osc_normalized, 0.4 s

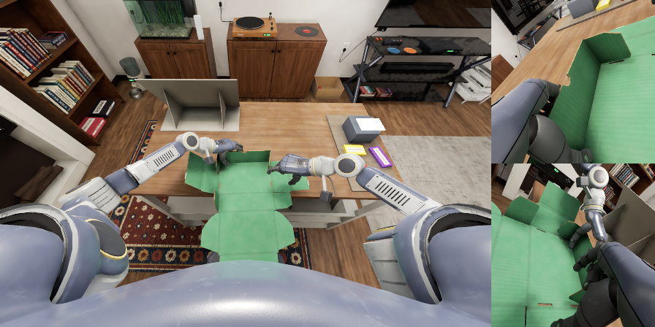R 348 -129 922, 9 24 -97, 37 89 26, 54, tips 15 -1 124, 15 91 125, 6 44 74, -10 40 66, -22 39 60. L 479 54 845, -5 -27 -96, -55 81 -20, 60, tips 15 -9 124, 21 -84 126, 4 -84 125, -12 -85 122, -27 -87 110. Base. Head 0 60. Camera 71 1 1484, 51 0 -86, 0 -100 0

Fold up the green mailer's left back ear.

[-0.269, -0.274, -0.141, 0.263, -0.096, 0.249, 0.22, 0.000, 0.048, -0.001, 0.000, -0.055, 0.001, 0.000, 0.000, 0.000, 0.000, 0.000, 0.000, 0.000, 0.000, 0.000, -0.003, -0.002, 0.002, 0.000, 0.000, 0.000, -0.27, 0.000, 0.000, 0.000, 0.000, 0.000, 0.000, 0.000, 0.000, 0.000, 0.000, 0.000, 0.000, 0.000, 0.000, 0.000, 0.000, 0.000, 0.000, 0.000, 0.000]
